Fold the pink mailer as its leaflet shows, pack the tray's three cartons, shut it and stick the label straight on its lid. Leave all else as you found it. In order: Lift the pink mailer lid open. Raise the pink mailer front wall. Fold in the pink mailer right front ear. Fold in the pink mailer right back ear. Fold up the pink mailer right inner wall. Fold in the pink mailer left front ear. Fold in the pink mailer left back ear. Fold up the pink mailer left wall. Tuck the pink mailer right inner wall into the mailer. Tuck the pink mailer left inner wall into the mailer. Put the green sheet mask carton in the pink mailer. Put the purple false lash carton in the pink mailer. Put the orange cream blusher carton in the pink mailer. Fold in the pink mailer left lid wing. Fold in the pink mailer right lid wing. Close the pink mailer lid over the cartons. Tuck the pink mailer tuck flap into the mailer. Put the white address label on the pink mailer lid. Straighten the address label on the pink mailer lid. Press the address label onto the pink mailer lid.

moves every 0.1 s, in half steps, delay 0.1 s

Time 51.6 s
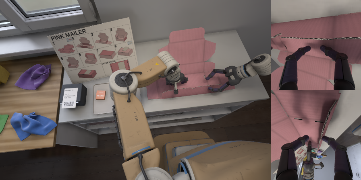C565 R583684339442581507509516402037t500471646i500525647e673621311 L544693346533593517406533499027t500521645i500477646e480609304

R528518450503500500500i500498499 Lt500520504
R542520467504500501500i500501499
R550518484504500501500i500504500
R552516499i500506501
R549514512i500506501
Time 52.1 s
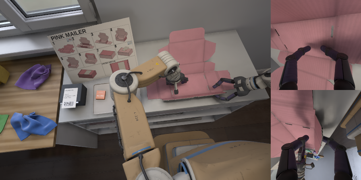C565 R592688329441580511509520403034t500471646i500522645e684625303 L544693346533593517406533499027t500521645i500477646e480610304

R541510526
R521502538
R497494544
R483486546
R474480544501500498500
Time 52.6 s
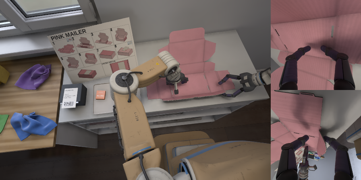C565 R600690337441580511510520402040t500471646i500528646e687624301 L544693346532593517406533499027t500522645i500477646e480610304

R467482537i500498500
R457486530
R449490518
R447494505i500497500e460498524
R450500492
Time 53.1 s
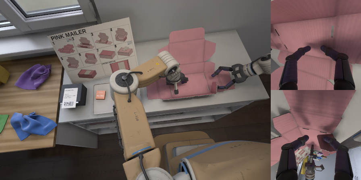C565 R591687346441580510510520403041t500471646i500529647e676622309 L544693346532593517406533499027t500521645i500477646e481609304

R462502487 Lt500519504
R509498492
R553494502
R573494509497500500500
R575498515493500499500i500501500
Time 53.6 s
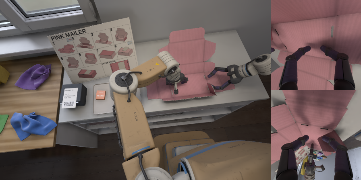C565 R591687345441580511510520403038t500471646i500526646e678621308 L544693346533593517406533499027t500521644i500477646e480610304

R572500536490500500500
R561504555488500498500
R537510572486500499500i500501500
R515514580486500499500
R492518569487500497500
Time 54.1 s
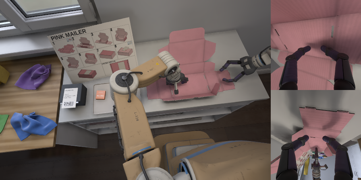C565 R606689359441581502510509401039t500471646i500527646e670617313 L544693346533593517406533499028t500522644i500477646e480610303

R480518559490500497500e366476543 Lt500518505
R467514537e392488525
R456510516e433504509
R462510479e500516497
R482502456
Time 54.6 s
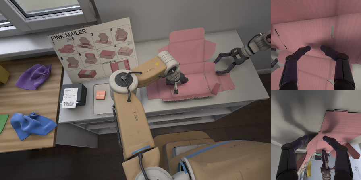C565 R600693370442581496511503401040t500471646i500528646e648615319 L544693346533593517406533499027t500521644i500477646e480610304

R494484451
R492472450
R481472451500500500500 Lt500519505
R470476455t500501500
R460484464
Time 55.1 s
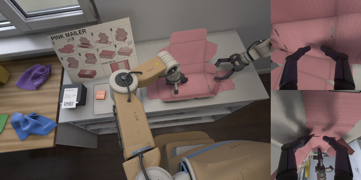C565 R595689357443582498510504401041t500470646i500528646e666618315 L544693346533593517406533499027t500521644i500477646e480610303

R449490474t500502500
R442496486
R446504497t500502499 Lt500520506
R465504502
hold
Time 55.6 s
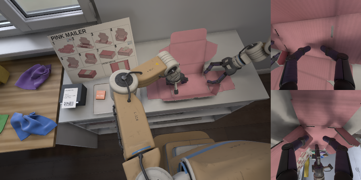C565 R583688353443582497510503401039t500472646i500528646e660619316 L544693346533593517406533499027t500521645i500477646e480610303

R498498499
hold
Rt500499501
hold
Lt500520504
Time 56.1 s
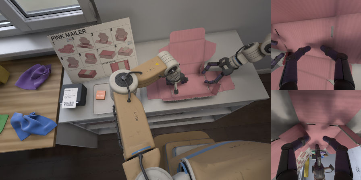C565 R581688353443582497510503401038t500473645i500528646e658619317 L544693346533593517406533499027t500521646i500477646e480609303

R500500500t500499501
hold
Rt500498500
hold
hold
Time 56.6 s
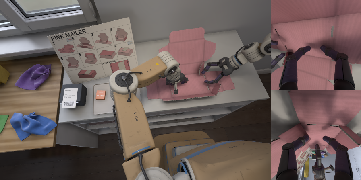C565 R581688353443582497510503401039t500472646i500528646e658620317 L544693346533593517406533499027t500521645i500477646e480609304

hold
R534498510
R569498520
R583496519499504502500
R584492512499510502500
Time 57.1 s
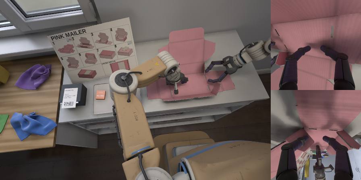C565 R591688356442582497510503401040t500471646i500528646e665618315 L544693346533593517406533499027t500521645i500477646e480609304

R581486499496518502500t500501500 Lt500520504
R573480490493528505500
R550484487492534506500
R529488487493536505500
R515492489493536505500
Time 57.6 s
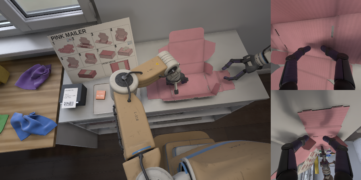C565 R608685356440580506489499401040t500472646i500528646e680619307 L544693346533593517406533499028t500522645i500477646e480610303

R510496490492538506500
R509496489492538506500
R510494490492536506500
R509494492492536506500 L499526492t500519505
R509496492493536505500
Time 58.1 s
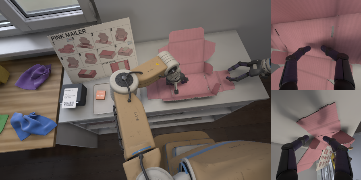C565 R612684354441578521456491410040t500472646i500528646e689622299 L544693346533593517406533499028t500522645i500477646e480610304

R508496494495536506500 Lt500518505
R508496494494538508500
R505500494492536506500
R504502495493536505500
R500504497493536505500
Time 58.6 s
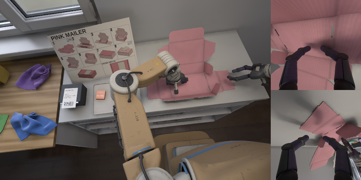C565 R614684353447576536429483432040t500472646i500528646e694625293 L544693346532593517406533499027t500521645i500477646e481610304

R500506497493536505500
R500504497493536505500 Lt500519505
R501504496493538505500
R503504497493536505500
R503506500493536505500
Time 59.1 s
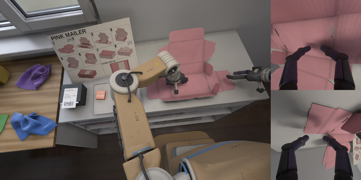C565 R616686352459577549410474464040t500472646i500528646e693628293 L544693346532593517406533499027t500521645i500477646e481610304

R503508500493536505500
R501512498495534506500e487508510
R504524495497522503500
R504530495
R503522497
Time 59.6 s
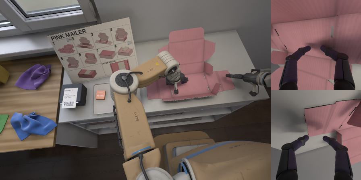C565 R617689353469578555405469490040t500472646i500528646e691630294 L544693346533593517406533499027t500521645i500477646e481610304

R501506498500500500500
hold
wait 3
R496496499
hold
hold
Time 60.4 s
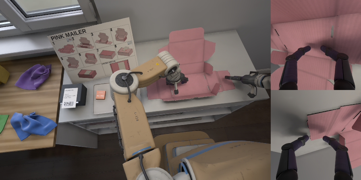C565 R617692352469578555405469491040t500472646i500528646e691632293 L544693346533593517406533499027t500521645i500477646e481610304

hold
R498500499
R498502499
R498506499
R500508497
R500508497
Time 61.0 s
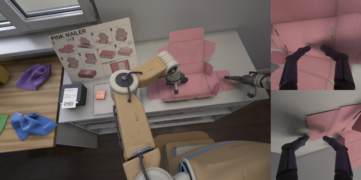C565 R617693352469578555405469491040t500472646i500528646e690632292 L544693346533593517406533499027t500521645i500477646e481610304

R498498499t500499500
hold
Rt500498501
hold
Lt500520505
Rt500499500 Lt500520506
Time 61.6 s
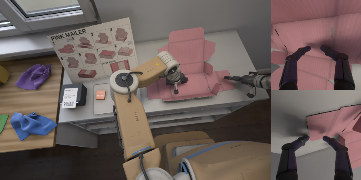C565 R617693352469578555405469491039t500472646i500528646e690632292 L544693346533593517406533499027t500521645i500477646e481610304

R497498497
R490498497
R483498496t500499500
R481498498
R484498497 L502526491
R486498499 Lt500520504
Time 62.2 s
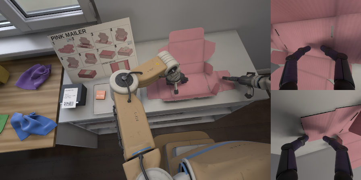C565 R614693352469578555405469491040t500471646i500528646e689633294 L544693346532593517406533499027t500521646i500477646e481609304

R487498497
R488498498
R490496497t500504500 L499526492
R490494497t500505500
R491490498t500507499
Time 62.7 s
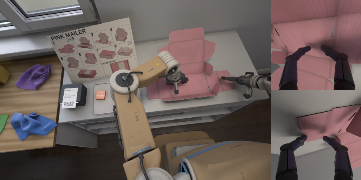C565 R612693352470578555405470491046t500466647i500528646e687634295 L544693346532593517406533499028t500522645i500477646e481609304

R490486500t500509499
R488482498t500510498
R484480497t500511498
R481478498t500513497 Lt500518504
R480476496t500515497
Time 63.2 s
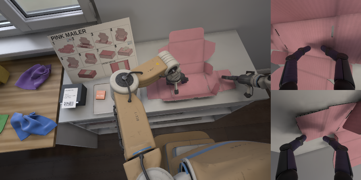C565 R612690352470578555405470491047t500464647i500528646e686633297 L544693346532593517406533499028t500522645i500477646e480609304

R480476496t500517497
R478478498t500519496
R477480497t500520496
R477480497t500521495
R475482495t500522495
